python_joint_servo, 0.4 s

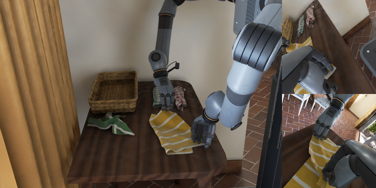R joints 79 50 -127 98 -12 18 69, 402 -56 89, -5 0 -100, -13 99 1, 0, tips 16 35 123, 23 44 122, 6 48 125, -13 47 121. L joints 57 62 -127 115 -27 -19 67, 288 124 20, 11 13 -99, -14 98 11, 29, tips 16 -24 123, 26 -69 125, 6 -69 125, -15 -70 121. Torso joints 763. Base. Camera 538 1063 648, -1 -92 -40, -100 3 -4
right.servo_j([1.374, 0.868, -2.220, 1.716, -0.208, 0.313, 1.204])
right.gripper.move(0.000)
right.move_thumb(0.016, 0.035, 0.123)
right.move_index(0.023, 0.044, 0.122)
right.move_middle(0.006, 0.048, 0.125)
right.move_ring(-0.013, 0.047, 0.121)
left.servo_j([0.988, 1.078, -2.209, 1.999, -0.477, -0.324, 1.171])
left.gripper.move(0.029)
left.move_thumb(0.016, -0.024, 0.123)
left.move_index(0.026, -0.069, 0.125)
left.move_middle(0.006, -0.069, 0.125)
left.move_ring(-0.015, -0.070, 0.121)
torso.move(0.763)
base.move(0.000, 0.000, 0.000)

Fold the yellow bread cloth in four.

right.servo_j([1.370, 0.864, -2.220, 1.719, -0.210, 0.304, 1.205])
right.move_thumb(0.019, 0.052, 0.116)
right.move_index(0.022, 0.036, 0.119)
right.move_middle(0.006, 0.041, 0.122)
right.move_ring(-0.013, 0.048, 0.121)
left.servo_j([0.990, 1.114, -2.220, 1.991, -0.505, -0.267, 1.139])
left.gripper.move(0.028)
left.move_thumb(0.017, -0.024, 0.123)
left.move_index(0.025, -0.069, 0.125)
left.move_ring(-0.015, -0.069, 0.121)
